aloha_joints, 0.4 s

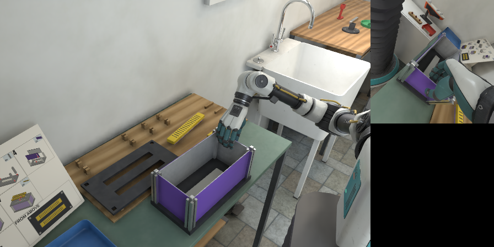R joints 16 57 111 97 -93 -51, 397 -328 998, -1 3 -100, 19 98 3, 35, tips 15 22 125, 21 72 125, 4 72 125, -13 72 122, -27 75 110. Torso joints 380. Base. Camera 248 581 1742, 28 -75 -60, -93 -37 4
[0.276, 0.998, 1.939, 1.690, -1.626, -0.883, 0.37, 0.015, 0.022, 0.125, 0.021, 0.072, 0.125, 0.004, 0.072, 0.125, -0.013, 0.072, 0.122, -0.027, 0.075, 0.110, 0.380, 0.000, 0.000, 0.000]

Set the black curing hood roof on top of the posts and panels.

[0.379, 0.975, 1.956, 1.681, -1.671, -0.735, 0.47, 0.015, 0.017, 0.124, 0.021, 0.077, 0.125, 0.004, 0.077, 0.125, -0.013, 0.076, 0.122, -0.027, 0.079, 0.110, 0.380, 0.000, 0.000, 0.000]
